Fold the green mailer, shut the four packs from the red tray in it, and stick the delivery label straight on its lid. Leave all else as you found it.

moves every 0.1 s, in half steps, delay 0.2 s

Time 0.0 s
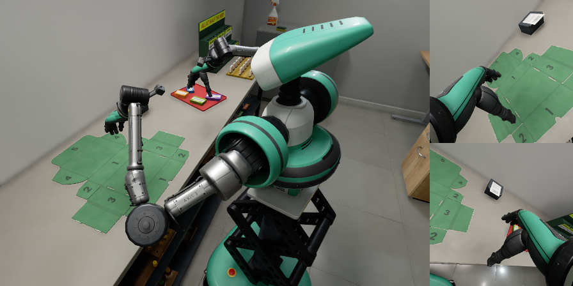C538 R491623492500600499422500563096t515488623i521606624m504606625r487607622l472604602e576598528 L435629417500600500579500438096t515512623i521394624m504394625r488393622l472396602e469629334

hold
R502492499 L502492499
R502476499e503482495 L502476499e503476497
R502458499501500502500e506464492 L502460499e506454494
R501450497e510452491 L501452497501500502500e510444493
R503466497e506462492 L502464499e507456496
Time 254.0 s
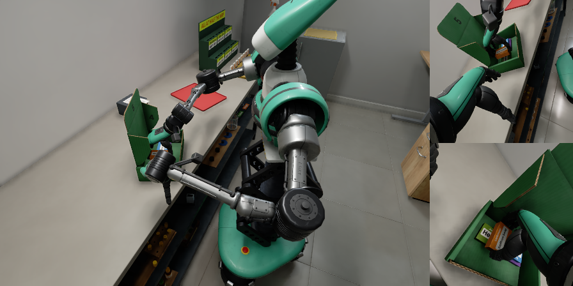C538 R454670433500600505400500496070t515503624i521588626m504587626r487587622l474581611e500625516 L467652381500600500542500409096t515512623i521394624m504394626r487393622l472396602e553615332

R500516500
R500512500
R500510500502500499500
hold
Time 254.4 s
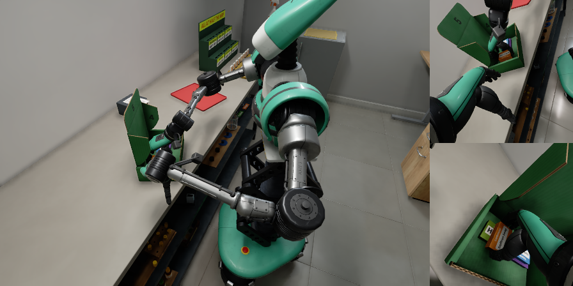C538 R454674433500600504400500496070t515503624i521587625m504587626r487587622l474581611e501627516 L467652381500600500542500409096t515512623i521394624m504394626r487393622l472396602e553615332

hold
hold
R501504502t500505500i500498500m500498499r500499500l500501500
R501502502t500501500i500500501m500500501r500501500l500501500
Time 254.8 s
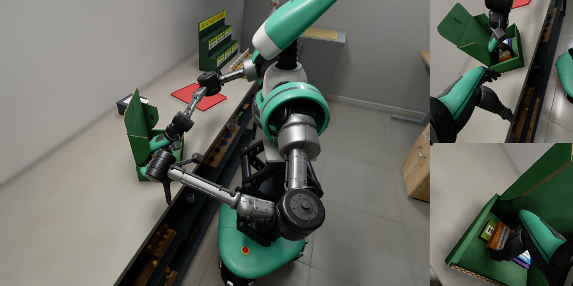C538 R454675433500600505400500496070t515502624i521587625m504587625r487587622l474581611e501627516 L467652381500600500542500409096t515512623i521394624m504394626r487393622l472396602e553615332

Rt500499500i500501500m500501500
R500500500t500498500i500502500m500502500r500502500l500502500
R500494500t500498500i500502499m500502499r500503500l500502499
R500486500t500497500i500503500m500503500r500503500l500503499
R503472501t500495500i500507500m500508500r500508500l499508498
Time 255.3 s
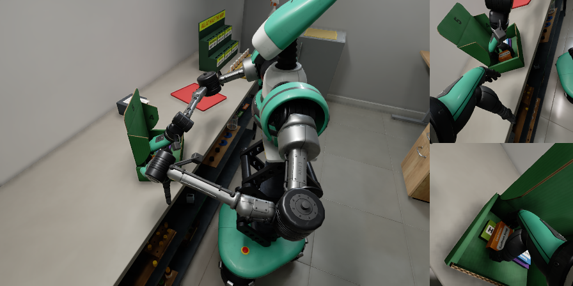C538 R454675433500600505400500496074t515500624i521590625m504589625r487589622l474582611e501627516 L467652381500600500542500409096t515512623i521394624m504394626r487393622l472396602e553615332

R503458501t500497500r500507500l498513496
R503448503l499511497
R508440506499500503500l499508497e491476512
R526426525494500513500l499506497e495476540
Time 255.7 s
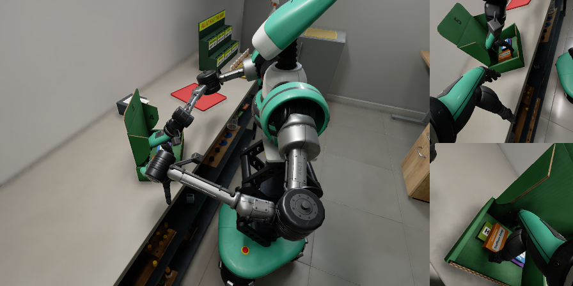C538 R454667434500600505400500496085t515496624i521596626m504597625r487596622l473591609e500624516 L467652381500600500542500409096t515512623i521394624m504394626r487393622l472396602e553615332

R544410542492500526500l499504498e499476564
R548396545491500539500e502474565
R540392535493498551500l500502500e500468553
R529394522495496557500e498464535
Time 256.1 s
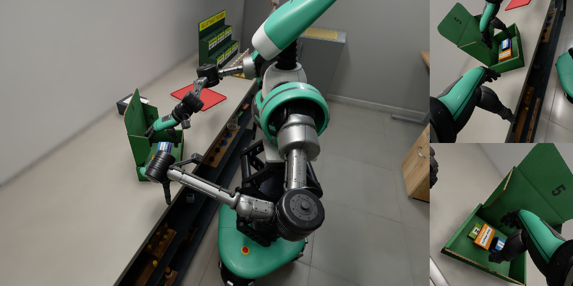C538 R460650440483598500402483496085t515496624i521596626m504597625r487597622l472597606e500619527 L467652381500600500542500409096t515512623i521394624m504394626r487393622l472396602e553615332

R521400512497494558500e497462522
R517406507497494558500e497462516
R513418508497496552500e498464511
R508450506499498532500
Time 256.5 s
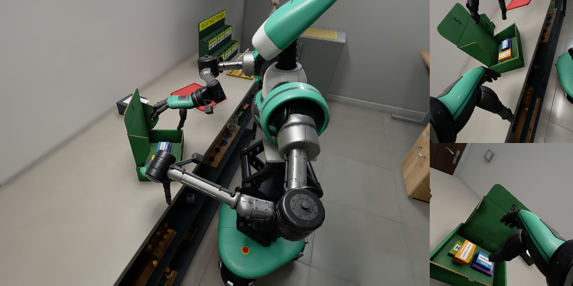C538 R464628444445583495417444494085t515496624i521596626m504597625r487597622l472598606e499611533 L467652381500600500542500409096t515512623i521394624m504394626r487393622l472396602e553615332

R503480503
hold
hold
hold
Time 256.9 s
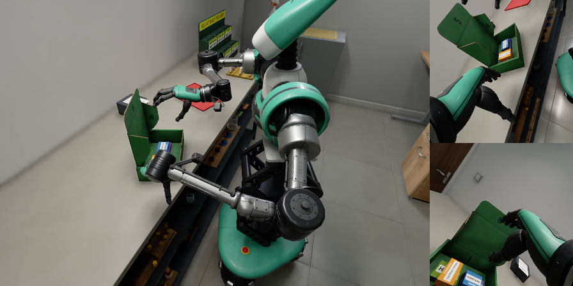C538 R465621444433574494426433494085t515496624i521596626m504597625r487597622l472598606e499609534 L467652381500600500542500409096t515512623i521394624m504394626r487393622l472396602e553615332

hold
E509500
E529500
E553500
E565500
E556500
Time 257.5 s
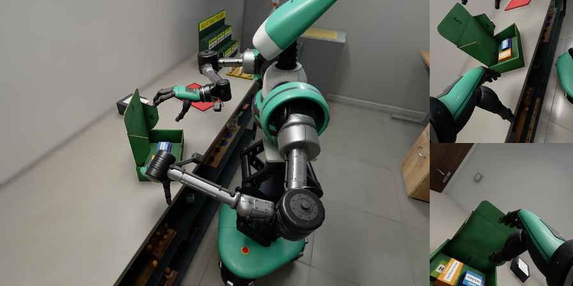C538 R465621444434575494426433494085t515496624i521596626m504597625r487597622l472598606e499609533 L467652381500600500542500409096t515512623i521394624m504394626r487393622l472396602e553615332

hold
hold
hold
hold
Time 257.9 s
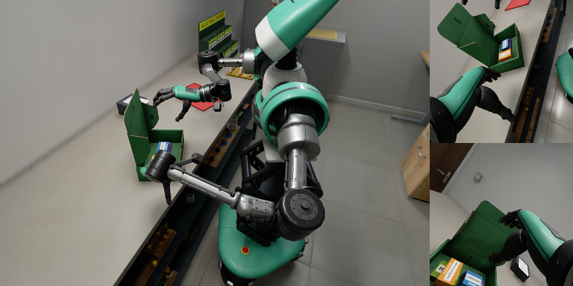C538 R465621444434575494426433494085t515496624i521596626m504597625r487597622l472598606e499609533 L467652381500600500542500409096t515512623i521394624m504394626r487393622l472396602e553615332

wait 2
R496494500t500502500l500502499 L496500500500498500500
R474470500500504492500t500508500i500494500m500494500r500495500l500498501 L468506508502494502500
R450444499501506486500t500513500i500489500m500488500r500489500l501493503 L437514518506490504500
R434428498501506480500t500513500i500489500m500488500r500489500 L415518527508488504500
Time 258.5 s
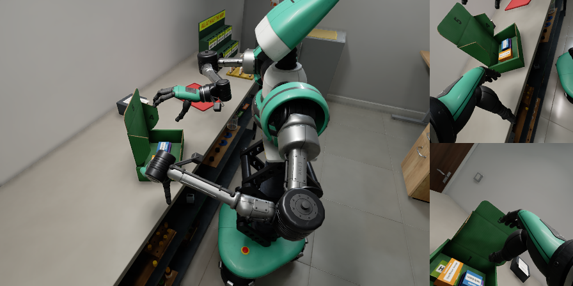C538 R464621444434575494425434494084t515497624i521596626m504597625r487597622l472599605e499608533 L466652381500600500543500410096t515512623i521394624m504394626r487393622l472396602e551617333

R424426498501506480500t500513500i500489500m500488500r500489500l500491503e491458480 L412520529506488504500
R416432501499506482500t500512500i500489500m500488500r500488500l500489501e493458478 L412520531506492506500
R414444501499502484500t500510500i500489500m500488500r500488500l500488500 L416522533506498506500
R414470499499500486500t500502500i500499500m500499500r500494500l500491500 L420524539506512506500
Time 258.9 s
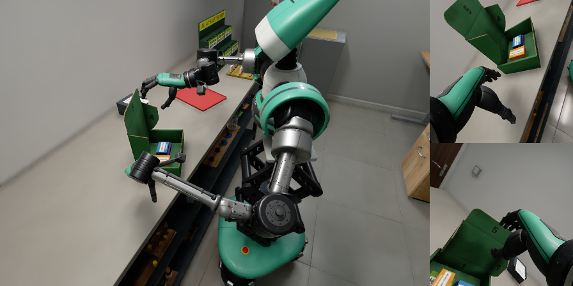C538 R450607444445583498417445497054t515513624i521582626m504582625r487583622l473589609e497600529 L450656386498600506551506414096t515512623i521394624m504394626r487393622l472396602e537630342

R420500499499500490500t501512498i500494499m500497499r500495500l500492500 L424532544506524506500
R448510501500500494500t500501500i500496500m500497500l500497500 L429534548506534506500
Rt500499500i500498500m500498500l500497500 L441532546504536504500
R498500500t501508498i500494499m500496499 L466518530502524502500
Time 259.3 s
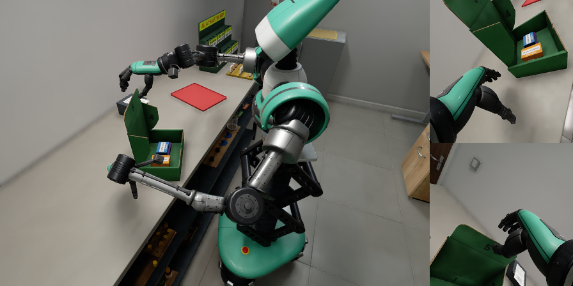C538 R434602443453588498412453498036t515524623i521574625m504575625r487573622l473576609e496599525 L433662395496599511541512409096t515512623i521394624m504394626r487393622l472396602e520633357

R502500500t500500501i500499500m500499500 L489504513500510502500
Rt500506499i500496499m500498499 L502498500
Rt499495502i500502501m500500501
hold
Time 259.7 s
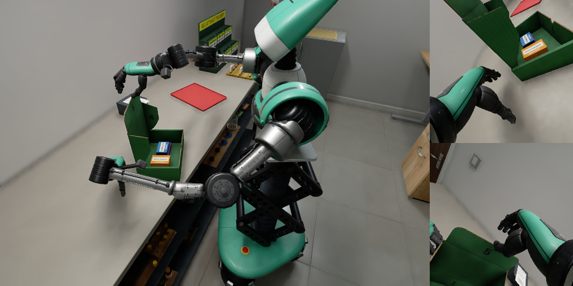C538 R432603444454589498411454498030t515526624i521570625m504571625r487572622l473574609e496599525 L427666400497599514526514405096t515512623i521394624m504394626r487393622l472396602e513632363

Rt500496501
hold
R500500502
hold
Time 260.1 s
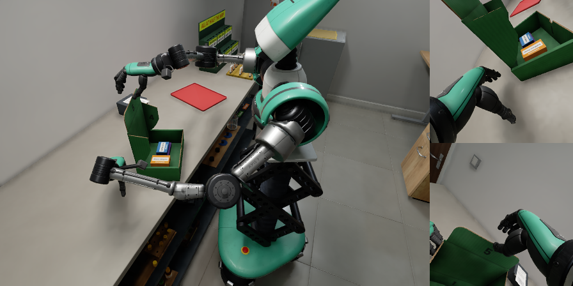C538 R432603443454589498411454498034t515522625i521571626m504571626r487572622l473574609e496599525 L427666400497599514527514405096t515512623i521394624m504394626r487393622l472396602e513632363

hold
L500500500
hold
R504508500502500498500t500506500i500493500m500494500r500494500l500495500
R508524498502498492500
R508538496501498486500t500506500i500493500m500494500r500494500
R502544498499500486500t500505500i500493500m500494500r500494500l500495500e500510500
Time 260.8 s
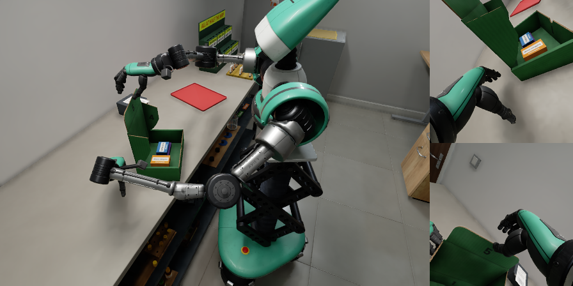C538 R433604444455589499411455497028t515525625i521568626m504568626r487569622l472572609e496600525 L427666400497599514527514405096t515512623i521394624m504394626r487393622l472396602e513632363

R498542500499500486500t500505500i500493500m500494500r500494500l500495500
R496538500501500486500t500505500i500493500m500494500r500494500l500495500
R498530500501500486500t500505500i500493500m500494500r500494500l500494500
R498522500t500505500i500493500m500494500r500494500l500494500
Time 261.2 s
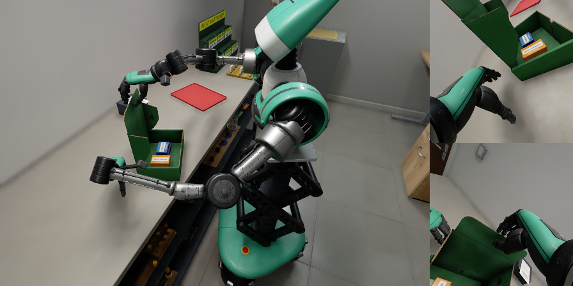C538 R433613443464593498407464497014t515531625i521559626m504561626r487561622l472566609e496602525 L427666400497599514527514405096t515512623i521394624m504394626r487393622l472396602e513632363

R500512500500500496500t500505499i500494499m500494499r500494500l500494500
Rt500506500m500494500r500494499l500494500
R508502500500500502500t500507498i500494498m500498499r500492499l500491500
R520502501499500510500t502518493i499489496m500497498r501496499l500491500
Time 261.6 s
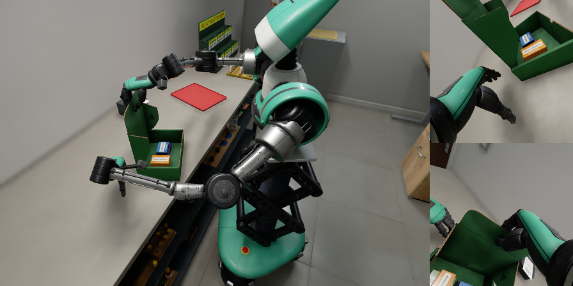C538 R433617443469595499405469497002t515536625i521552626m504553625r487554622l472558609e496603524 L427666400496599514527514405096t515512623i521394624m504394626r487393622l472396602e513632363

R530502502499500516500t504530486i498484493m501494496r501495498l501497499 L499504518500504500500
R534504502499500520500t504533483i498484492m501494496r502495498l503496498 L499512548500514500500
R532504500499500520500t504533484i497483492m501494497l503496498 L498518572500522500500
R532504500499500518500m500494497l501497499 L497518582498526500500
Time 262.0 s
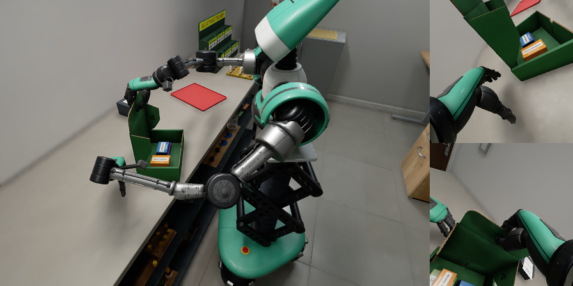C538 R437618443462593499408462496000t516538624i523550625m504551624r487551622l472553610e497605527 L427667402497599514525514404096t515512623i521394624m504394626r487393622l472396602e512633365

R532506502499502518500t503531485i497482492l501498499 L499516584498522500500
R534506500499502518500e503504512 L505512586500518502500
R526506500499500514500 L511508586500512502500
R512502501500500508500 L513504583500508500500
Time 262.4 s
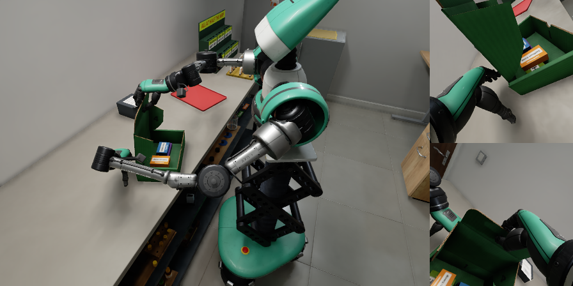C538 R444618444450587498414450497000t516538624i522551626m504551624r488550622l472553609e498607530 L427670419499599513509513401096t515512623i521394624m504394626r487393622l472396602e506633376

L512502563
R500500500 L506500532
hold
hold
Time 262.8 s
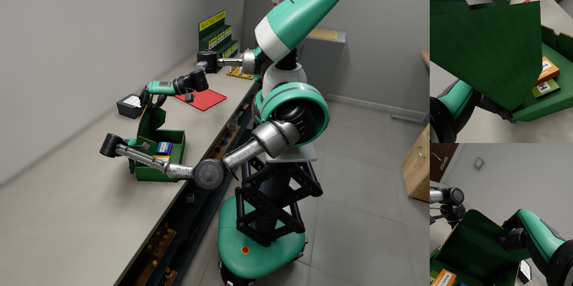C538 R446619444446584498416446496000t515538624i521551626m504551624r488550622l472552609e498607531 L429671434500599513504513401096t515512623i521394624m504394626r487393622l472396602e505635381

hold
hold
hold
R502500498
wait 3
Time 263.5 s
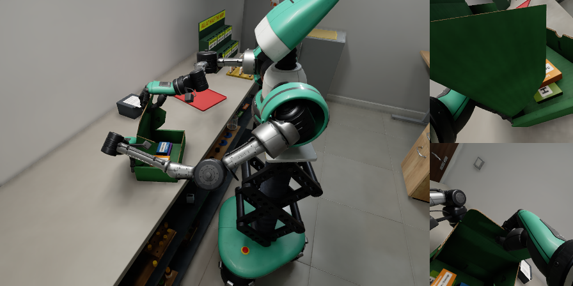C538 R446619444446584498416446496000t515538624i521551626m504551624r488550622l472552609e498607531 L429671434500599514504514401096t515512623i521394624m504394626r487393622l472396602e505635381

R504504500502502532500
R510508499504502564500
R520514499504500576500e502512502
R524518499502500574500e502514494
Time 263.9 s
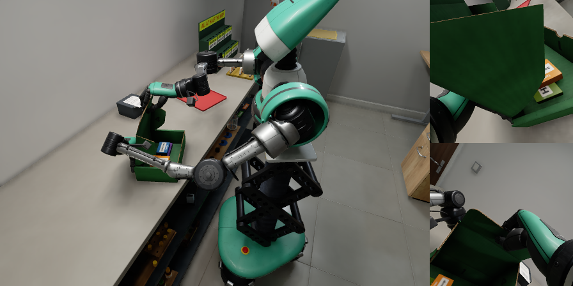C538 R446619444430572499429430496000t515538624i521551626m504551624r488550622l472552609e498609531 L429671434500599514504514401096t515512623i521394624m504394626r487393622l472396602e505635381

R524522499502500574500e499520480
R526526498502502576500e500538472
R524532499502502568500e508562473
R518530497501502554500e515568479
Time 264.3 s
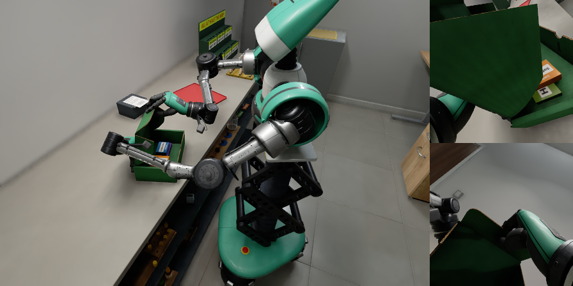C538 R450622443404528500472404495000t515538624i521551626m504551624r488550622l472552609e498613528 L429671434500599514504514401096t515512623i521394624m504394626r487393622l472396602e505635381

R506528500500504538500e515556481
R498526500497504524500e511542481
R490524501495504518500t504531484r500495497l502499500e509534483
R486526501495502514500e511532485
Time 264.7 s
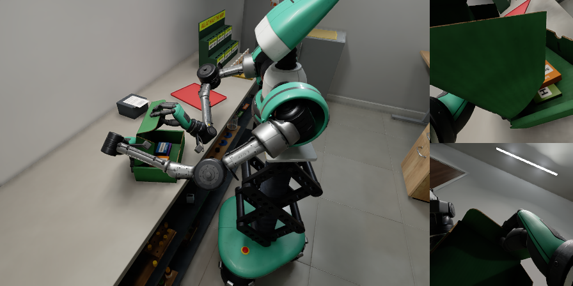C538 R452626443400500502500400496000t515539624i521551626m504551624r488551622l472553609e501624525 L429671434500599514504514401096t515512623i521394624m504394626r487393622l472396602e505634381

R482524501497502512500e511530487
R480522501496500508500t504529486i498480491e509526489
R482520501498500504500e510522493
R484516501l499499499e510518497
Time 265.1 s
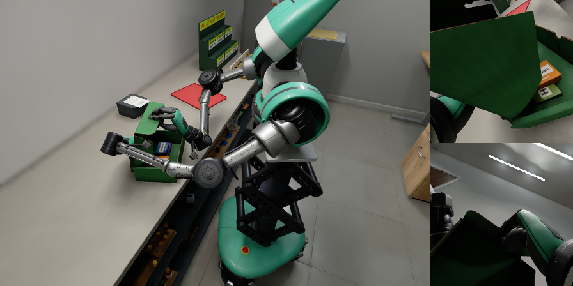C538 R450629443401490503510401499000t515540624i521552626m504552625r487551622l474552609e503630522 L429671434500599514503514401096t514512623i521394624m504394626r487393622l472396602e505634381

hold
hold
Lt502500499
Lt502501499
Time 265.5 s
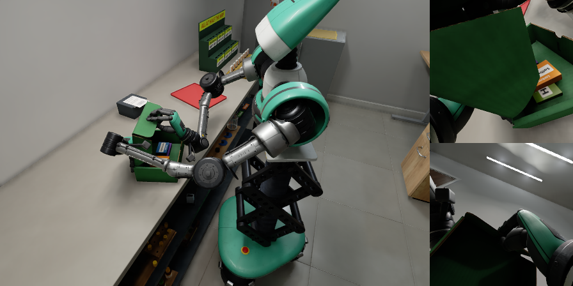C538 R448630443401488503512401500000t515539624i521552626m504552625r487551622l473551608e504632522 L429671434501599514503514401096t515513622i521394624m504394626r487393622l472396602e505634381

R496508500500500494500t503522491i498485494m501495498r501496498 Lt501502499
R504504500499498484500t501508497i499495498m500498499r500499499e507512514 Lt501503499
R512496499498498474500t500499500i501500500m500501500r500501500e513518525
R514484501498498464500i502501500r500501500l500502500e512512529 L502500502
R510472501499500456500t500498500i501501500m500501500r500501500l500503500e503498524
R508464500499500452500t500498500i500502500m500502500r500502500l500503500e497490518
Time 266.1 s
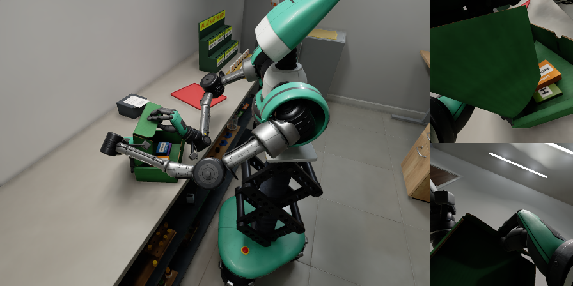C538 R450630443400500502500400500001t515538624i521554627m504554625r486553622l473551608e506634526 L429671434501599514503514401096t515516621i521394624m504394626r487393622l472396602e505634381

R510458499499500452500t500494500i500509501m500505500r500504500l500506500e497488510
R528450498497500452500t500490500i500508498m500513500r501513499l499512501e494488500 Lt499500499
R546444499497500450500t500485500i500515499m500515500r501513499l499516501e493490486
R554440499499500448500t500483500i500516499m500516500r501514499l499518501e488490471 Lt499499500
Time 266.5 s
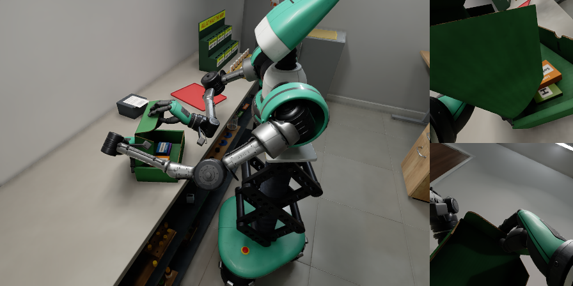C538 R452624443405533502467405501010t515534624i521560627m504558625r486557622l473556608e505632529 L429671434500599514504514401096t516516621i521394624m504394626r487393622l472396602e505635381

R542438500499500446500t500489500i500513500m500511500r501510500e485486457
R506446504499500444500r500509500l501509500e483476457
R468454506499500442500e482466463
R440466509499500442500r500503500e482466465
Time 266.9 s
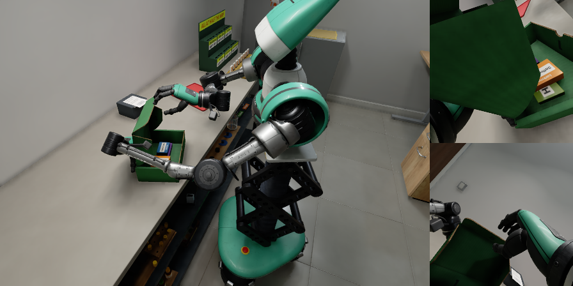C538 R462613443424565501435424501043t515518624i521576626m504576625r487573621l471576610e502629522 L429671434500599514504514401096t515515620i521394624m504394626r487393622l472396602e505635380

R428476510499500444500e482458471 Le500498494
R430494508499500444500e481446481
R438510506499500444500e483438489
R446526503499500444500e485440491 Lt500498501
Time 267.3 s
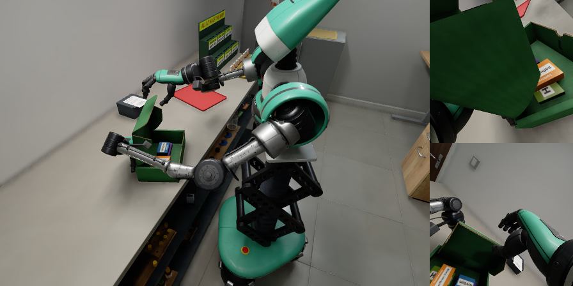C538 R451608445457590501410457501045t515517624i521577626m504577625r487577621l472579609e498620516 L429671434500599514504513401096t515515621i521394624m504394626r487393622l472396602e505634380

R452530503497502448500e490446493 Lt500497502
R470522504498502466500e494466494
hold
hold
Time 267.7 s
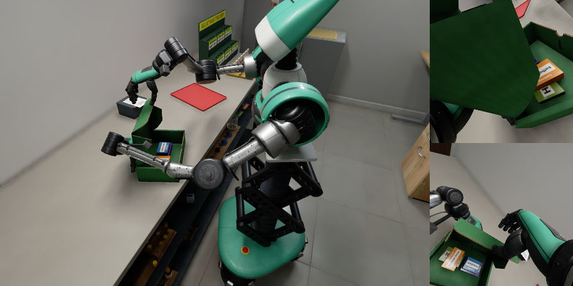C538 R442613445495600500400495501045t515517624i521577626m504577625r487577621l472579609e496609513 L429671434500599514504514401096t515513622i521394624m504394626r487393622l472396602e505634380

hold
R490510499500498500500e501494510 L504498500500502500500
R484520499500496500500e499490518 L506500500500506500500
R500524500e499490524 L506500500
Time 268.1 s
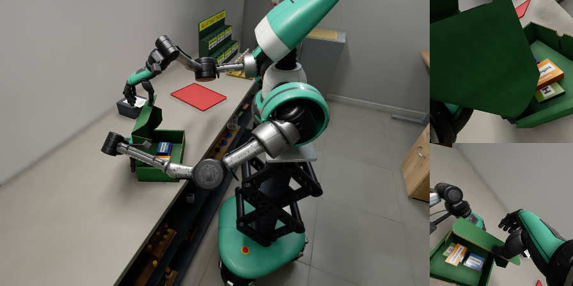C538 R442613445497600500400497501045t515517624i521577626m504577625r487577621l472579609e496609514 L429671434500599514504514401096t515513622i521394624m504394626r487393622l472396602e505634380

R526526500e502496530 Lt501499500
R540522500e502494532
R542522500498500502500e502494532 Lt500500501
R542524500e502494530
